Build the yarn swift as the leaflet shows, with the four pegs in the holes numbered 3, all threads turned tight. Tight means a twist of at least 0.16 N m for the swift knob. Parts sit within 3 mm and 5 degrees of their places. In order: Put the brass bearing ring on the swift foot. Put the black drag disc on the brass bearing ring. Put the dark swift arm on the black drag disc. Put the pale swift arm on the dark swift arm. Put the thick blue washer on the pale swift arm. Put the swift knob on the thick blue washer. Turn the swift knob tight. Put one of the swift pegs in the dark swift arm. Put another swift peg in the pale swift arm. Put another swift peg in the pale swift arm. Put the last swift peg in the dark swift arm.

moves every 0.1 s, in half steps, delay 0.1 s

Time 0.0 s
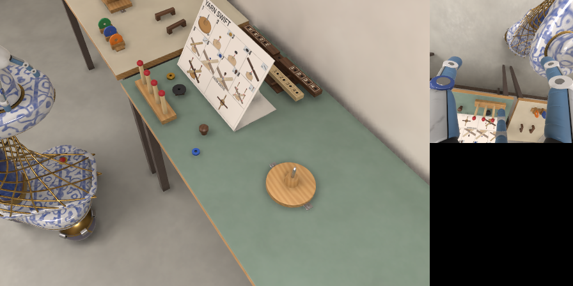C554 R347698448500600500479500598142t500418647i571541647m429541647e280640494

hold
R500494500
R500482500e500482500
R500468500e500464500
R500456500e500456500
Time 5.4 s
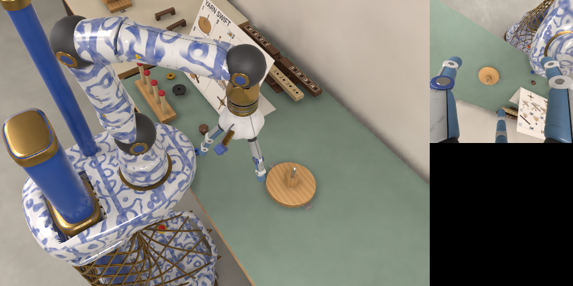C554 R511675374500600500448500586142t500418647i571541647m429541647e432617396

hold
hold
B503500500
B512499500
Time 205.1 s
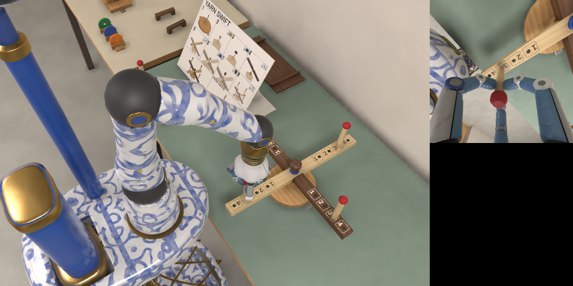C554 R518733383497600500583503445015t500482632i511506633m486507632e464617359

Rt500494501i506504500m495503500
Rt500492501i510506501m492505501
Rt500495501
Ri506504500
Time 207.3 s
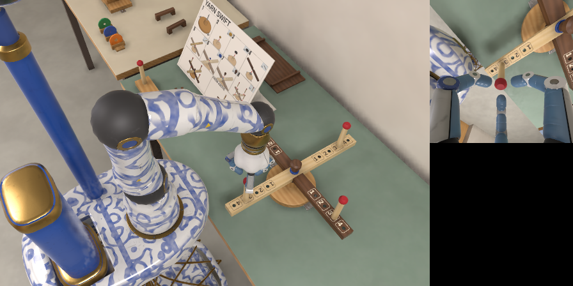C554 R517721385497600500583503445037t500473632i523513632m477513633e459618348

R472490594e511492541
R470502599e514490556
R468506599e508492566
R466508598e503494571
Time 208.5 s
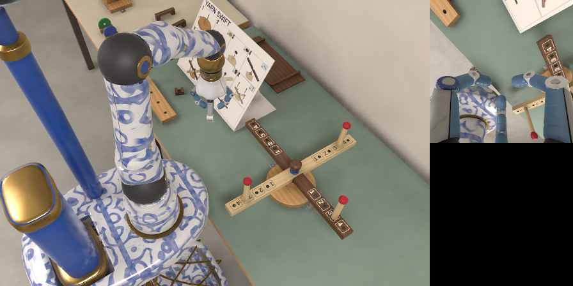C554 R490721444498600499583501445038t500473632i524514633m477513633e456618384

R434510580502500500500e469516554
R431508579
R431508579
R433510578
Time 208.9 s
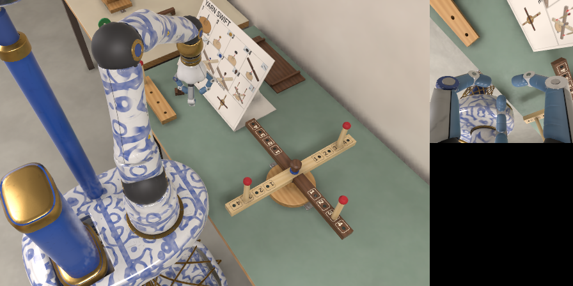C554 R475723462499600499583501445038t500473632i524514633m477513633e450621396

R432510581502500500500
R432510581
R431510579
R431510579
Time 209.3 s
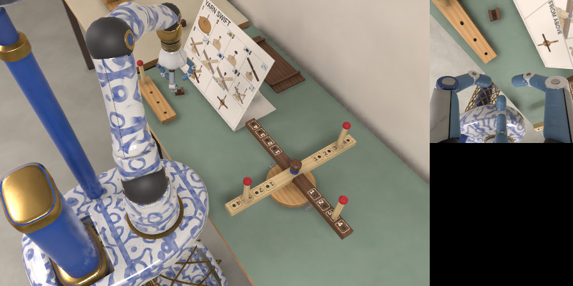C554 R460724479499600499583500445038t500473632i524514633m477513633e443627408

R433510578
R431510579
R431510579502500500500
R431510579
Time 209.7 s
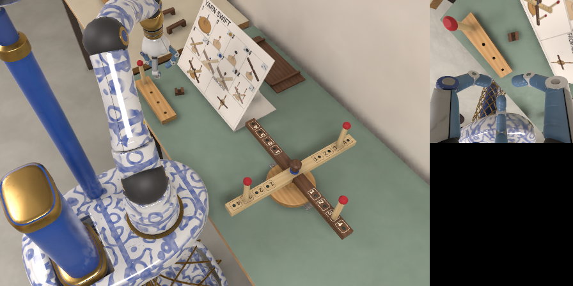C554 R444726495499600499583500445038t500473632i524514633m477513633e437636420

R433512578
R437516575
R441520568
R457520548
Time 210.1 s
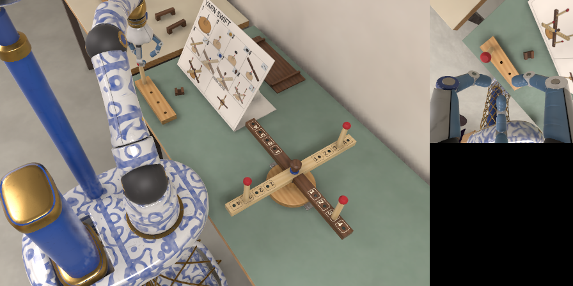C554 R428729514500600499583500445038t500473632i524514633m477513633e431655436

R475520528
R488512513
hold
R498500502
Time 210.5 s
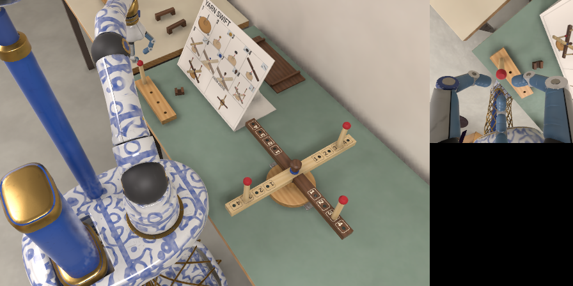C554 R423732519500600500583500445038t500473632i524514633m477513633e431661439

hold
hold
hold
R502518498t500501500
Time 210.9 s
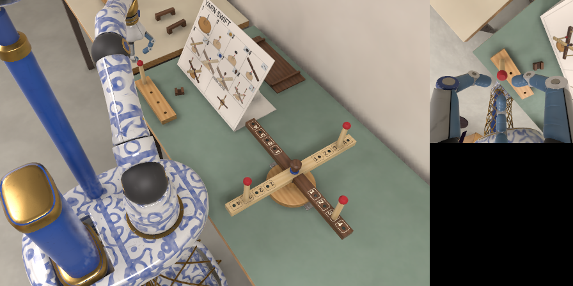C554 R423732519499600500583500445038t500473632i524514633m477513633e431661439

R502540498i499499500m501500500
R500560500
R500566500
R502554500
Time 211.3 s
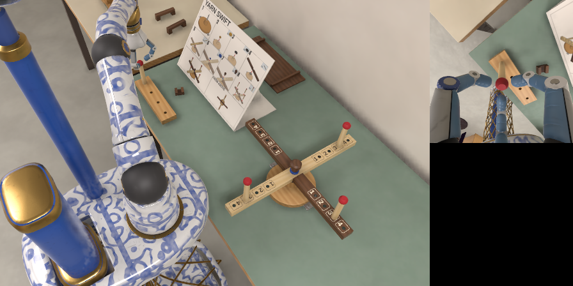C554 R423742519499600500583500445037t500474632i523513632m478513633e430663440

R500534498
R500516498
Re490504500
hold
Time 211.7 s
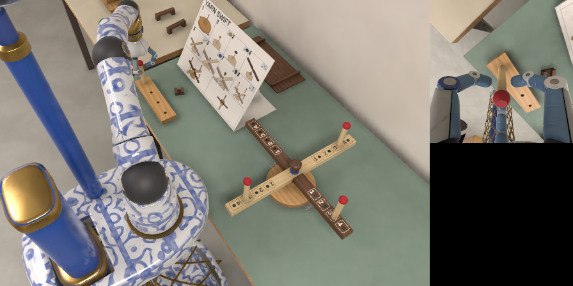C554 R423749519499600500583500445036t500474632i523513632m478513633e429666441

Rt500502500i498499500m502498500
Rt500504500i496498500m504497500
Rt500504500i496498500m504497500
Rt500504500i496498500m504497500
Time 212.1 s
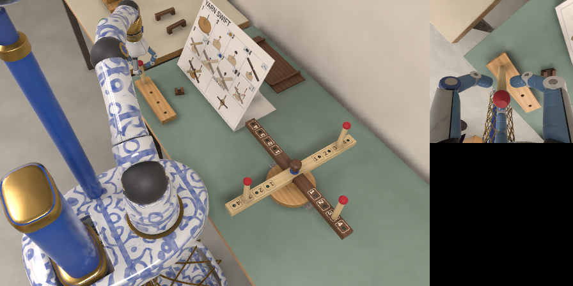C554 R423749519499600500583500445030t500477632i520511632m481511633e428666441

Rt500503500i496498500m505497500
Rt500503500i496498500
Rt500503500i496498500m505498500
Rt500504500i496498500m505497500
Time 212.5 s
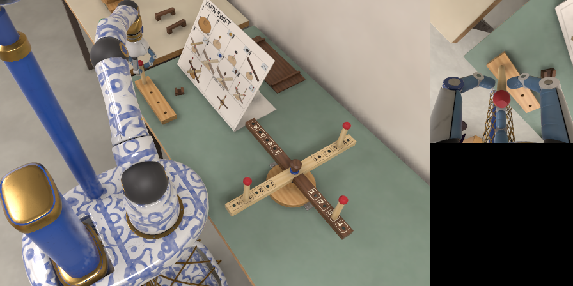C554 R423749519499600500583500445022t500480632i516509633m485509633e428666441

Rt500504500i496497500m505497500
Rt500504500i496497500m505497500
Rt500504500i496497500m505497500
Rt500501499i498499498m502499498
Rt500502497i495498496m505497495
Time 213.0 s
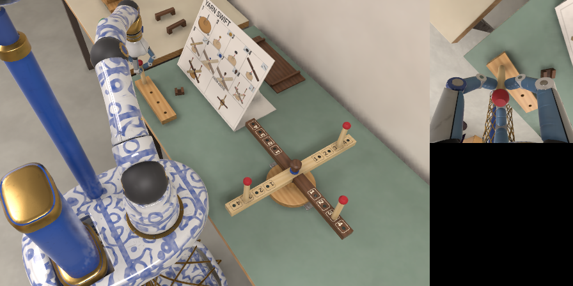C554 R423749519499600500583500445013t500484633i513507633m489506634e428666441

Rt500504496i493496494m507496493
hold
Rm506497496
hold
